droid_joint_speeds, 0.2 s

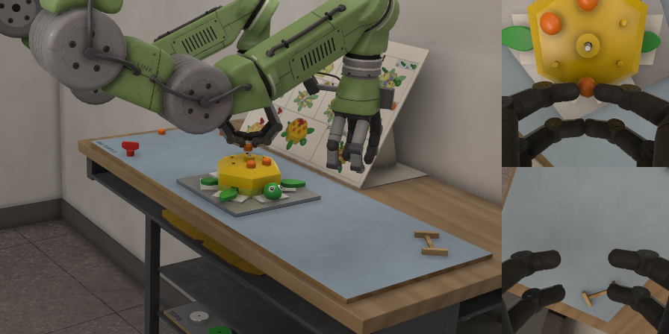R joints 7 -9 62 65 105 165 65, 495 -250 129, 0 0 -100, 84 54 0, 40, tips 19 -28 131, 18 28 131, -18 28 131, -18 -28 131. L joints -19 11 24 83 108 162 96, 503 50 82, 0 0 -100, -86 51 0, 11, tips 18 14 131, 18 -13 131, -18 -7 128, -18 6 128. Torso joints 721. Base. Camera -344 -1142 522, 55 77 -31, 82 -57 5

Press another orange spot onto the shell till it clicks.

[0.00, 0.00, 0.00, 0.00, 0.00, 0.00, 0.00, 0.68, 0.000, 0.000, 0.000, 0.000, 0.000, 0.000, 0.000, 0.000, 0.000, 0.000, 0.000, 0.000, -0.01, 0.00, 0.01, 0.00, 0.00, 0.00, 0.00, 1.00, 0.000, 0.000, 0.000, 0.005, -0.004, 0.000, 0.000, -0.005, 0.002, 0.000, 0.005, 0.002, 0.000, 0.000, 0.000, 0.00]
